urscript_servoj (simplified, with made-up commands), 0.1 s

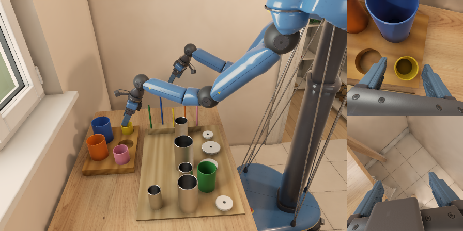R joints 0 21 93 0 -85 8, 660 -215 884, 49 0 -87, -12 -99 -6, 94. L joints 1 37 66 -10 -77 -158, 740 266 873, 43 18 -89, 39 -92 0, 72. Torso joints 644. Base. Camera 95 1162 1587, 33 -77 -55, -93 -36 -5
right: servoj([-0.0018, 0.3697, 1.6218, -0.0031, -1.4816, 0.1357])
right: rq_move(0)
left: servoj([0.0167, 0.6408, 1.1457, -0.1830, -1.3377, -2.7541])
left: rq_move(61)
set_torso([0.644])
set_base([0.000, 0.000, 0.0000])

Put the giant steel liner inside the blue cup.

right: servoj([-0.0021, 0.3689, 1.6240, -0.0034, -1.4826, 0.1359])
left: servoj([0.0278, 0.5393, 1.3809, -0.2168, -1.4555, -2.7237])
set_base([0.000, 0.000, -0.0001])
